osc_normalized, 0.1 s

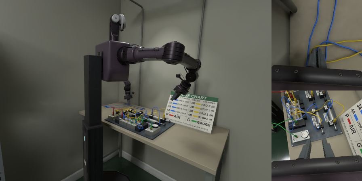R 396 -319 1125, -8 57 -82, 99 14 0, 30. L 499 500 864, 7 -20 -98, -95 -32 0, 3. Base. Camera -381 -991 1339, 54 83 -16, 84 -54 4

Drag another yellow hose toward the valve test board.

[0.000, 0.000, 0.000, 0.000, 0.000, 0.000, 0.46, 0.001, 0.001, 0.039, 0.000, 0.000, 0.000, 1.00, 0.000, 0.000, 0.000]
